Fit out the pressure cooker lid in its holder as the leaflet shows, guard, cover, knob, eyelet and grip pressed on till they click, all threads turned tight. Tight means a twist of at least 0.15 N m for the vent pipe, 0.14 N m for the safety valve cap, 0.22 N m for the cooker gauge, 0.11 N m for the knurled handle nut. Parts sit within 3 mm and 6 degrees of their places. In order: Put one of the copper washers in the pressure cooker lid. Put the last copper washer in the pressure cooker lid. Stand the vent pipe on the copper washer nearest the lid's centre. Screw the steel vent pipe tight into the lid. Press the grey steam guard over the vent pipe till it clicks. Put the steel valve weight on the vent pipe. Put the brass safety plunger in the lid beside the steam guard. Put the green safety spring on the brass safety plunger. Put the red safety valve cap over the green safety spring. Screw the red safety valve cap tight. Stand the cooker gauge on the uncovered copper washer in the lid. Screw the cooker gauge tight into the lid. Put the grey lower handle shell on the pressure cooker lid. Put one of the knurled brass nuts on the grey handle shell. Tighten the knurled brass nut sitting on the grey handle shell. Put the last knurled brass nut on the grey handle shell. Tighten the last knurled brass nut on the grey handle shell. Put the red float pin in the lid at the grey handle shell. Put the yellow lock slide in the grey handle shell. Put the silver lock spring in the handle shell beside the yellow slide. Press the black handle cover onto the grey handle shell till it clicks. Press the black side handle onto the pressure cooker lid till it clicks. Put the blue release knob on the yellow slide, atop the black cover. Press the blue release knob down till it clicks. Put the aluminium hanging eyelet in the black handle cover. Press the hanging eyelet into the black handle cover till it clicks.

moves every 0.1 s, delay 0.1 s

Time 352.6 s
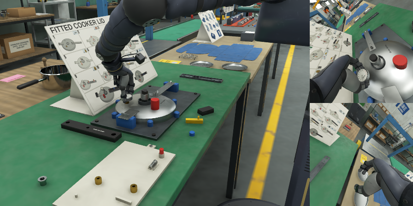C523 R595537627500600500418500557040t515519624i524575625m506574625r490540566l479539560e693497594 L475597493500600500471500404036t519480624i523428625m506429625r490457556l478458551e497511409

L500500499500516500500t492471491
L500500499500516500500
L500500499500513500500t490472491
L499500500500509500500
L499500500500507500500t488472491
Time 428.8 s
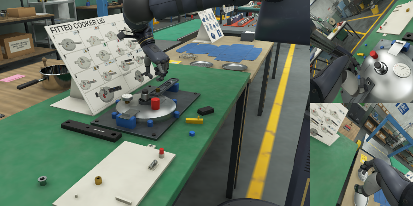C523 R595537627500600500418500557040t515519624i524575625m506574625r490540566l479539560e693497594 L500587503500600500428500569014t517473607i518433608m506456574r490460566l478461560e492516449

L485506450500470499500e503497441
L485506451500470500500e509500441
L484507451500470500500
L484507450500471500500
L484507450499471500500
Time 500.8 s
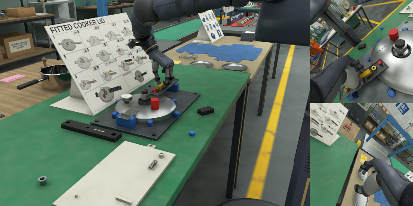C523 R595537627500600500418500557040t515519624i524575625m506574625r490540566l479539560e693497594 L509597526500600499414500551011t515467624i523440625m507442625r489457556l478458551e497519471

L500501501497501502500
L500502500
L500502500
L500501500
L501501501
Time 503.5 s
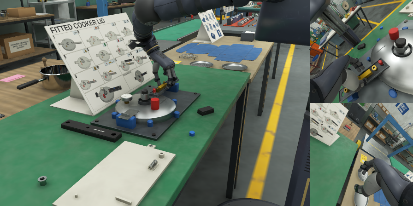C523 R595537627500600500418499557040t515519624i524575625m506574625r490540566l479539560e693497594 L510598526500600500415500552027t516471623i524428625m506429625r490460562l479461556e498519472

Lt498512502r500500502l500500501
Lr500500502l500500501
L497499501t498512502
L498490500t499506501
L499478497500497500500t501494500i500501500m500501500
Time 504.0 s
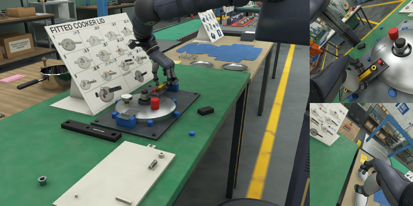C523 R595537627500600500418500557040t515519624i524575625m506574625r490540566l479539560e693497594 L509598526500600500415500552035t514481625i524432625m506432625r490460565l478461559e498519472

L499473485500489500500t501492499
L498474472500480500500t502488498i500503499m500504499r500500498l501499498e482483455
L496485464500473500500t501496499i501500500m500501500r500500501l501500500e484488443
L496497460500469499500t500495499i500502500m500502499r500500499l501500500e490496436
L496501459500469499500t500501500i500499500m500499500r500500501l500500501e495496435
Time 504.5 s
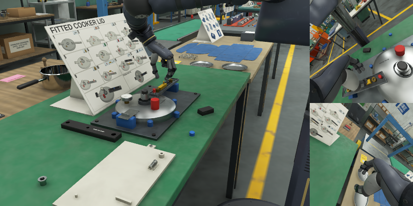C523 R595537627500600500418500557040t515519624i524575625m506574625r490540566l479539560e693497594 L508586516499600500404499527023t515472624i524434625m506434625r490460565l479461558e491512454

L496502459500469499500t500496500i499501500m500502500r500500499l500500499
L497502460500469500500t500501500m500500501r500500501l500500501
L497501460500469500500t500496500i500502500m500502500r500500499l500500499
L496502459500469499500t500503501i500499501m500498501r500500501l500500501
L495502459500469500500e522489441
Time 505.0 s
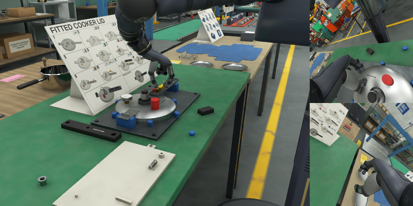C523 R595537627500600500418500557040t515519624i524575625m506574625r490540566l479539560e693497594 L507587494499600500406499467021t515471624i523435625m506435625r490460565l479461559e494510417

L496502459500469500500m500498500
L497502460501469500500
L497503460500469500500
L496502460500469500500
L496502460500469500500
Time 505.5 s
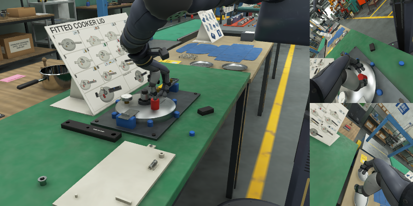C523 R595537627500600500418500557040t515519624i524575625m506574625r490540566l479539560e693497594 L505588471500600500441500419025t515473625i523433626m506433625r490460566l478461560e511505387

L497502459500469500500
L496502460500469500500
L496502460500469500500
L497502460500470500500
L496502460500470500500e537484483
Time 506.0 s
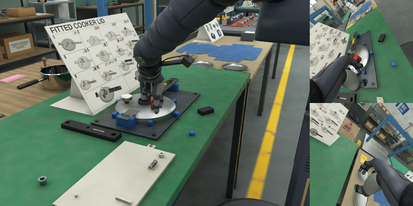C523 R595537627500600500418500557040t515519624i524575625m506574625r490540566l479539560e693497594 L503589448500600500498500400025t515473625i523433626m506433625r490460566l478461560e534497368

L496502460500469500500e535486487
L496502460500469500500e528481492
L496502461500471500500e523482495
L496502464500473500500e529496493
L496502464500472500500e544513489
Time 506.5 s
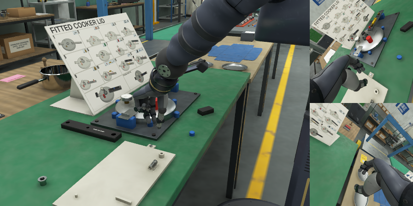C523 R595537627500600500418500557040t515519624i524575625m506574625r490540566l479539560e693497594 L501590426500600500554500416025t515473625i523433626m506433625r490460566l478461560e551487362

L496503461500470500500
L498511466500474500500
L499520475500480500500
L498523486499488500500
L498520495
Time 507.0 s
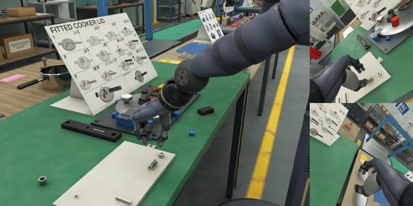C523 R596537627500600500418499557040t515519624i524575625m506574625r490540566l479539560e693497594 L500596408500600501587501451025t515473625i523433626m506433625r490460566l478461560e576502359

L499512499
L500504500500500500500
hold
hold
L500506500
